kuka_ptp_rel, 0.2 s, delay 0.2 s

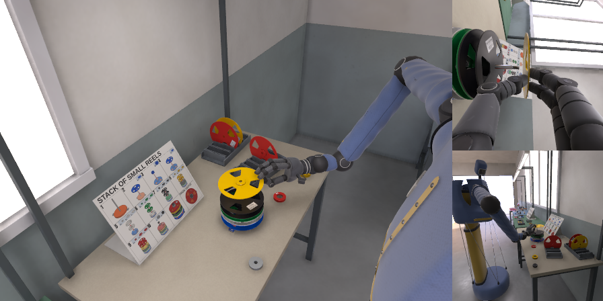R joints 68 72 -129 113 49 20 63, 643 -291 198, 64 77 6, -4 -4 100, 0, tips 0 -9 176, 15 9 178, -15 10 177. Torso joints 839. Base. Camera 208 611 1040, 45 -68 -58, -85 -52 -4

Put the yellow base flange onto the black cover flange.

PTP_REL {A1 -2.40, A2 -0.31, A3 2.11, A4 -0.89, A5 -0.06, A6 0.48, A7 -0.16}
